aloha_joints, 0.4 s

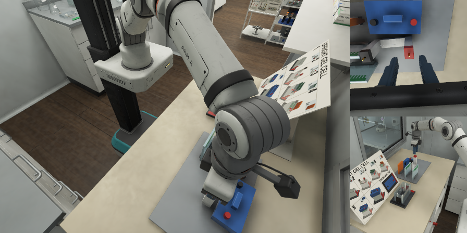R joints 35 53 56 0 71 -36, 637 -407 155, 0 -1 -100, 2 -100 1, 37. Torso joints 535. Base. Camera 619 -564 550, -33 56 -76, 86 51 0
[0.612, 0.918, 0.970, -0.008, 1.246, -0.630, 0.34, 0.535, 0.000, 0.000, 0.000]

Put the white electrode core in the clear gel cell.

[0.612, 0.957, 1.014, -0.008, 1.164, -0.629, 0.34, 0.535, 0.000, 0.000, 0.000]
